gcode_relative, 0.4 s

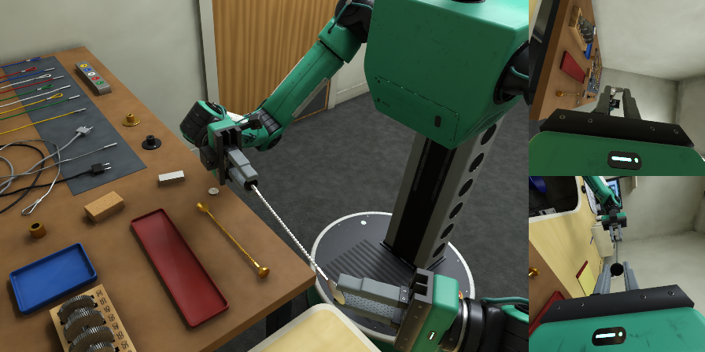R 626 34 210, 13 99 0, -1 0 100, 23. L 651 282 210, 55 -84 0, 1 1 100, 23. Camera 917 463 651, -46 -62 -64, -80 60 1

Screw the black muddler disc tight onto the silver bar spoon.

T1 G91 G1 X0.5 Y-0.2 Z-0.2 A7.6 B45.2 C3.2 S21.2
T2 G91 G1 X0.0 Y0.0 Z0.0 A0.0 B0.0 C0.0 S0.3
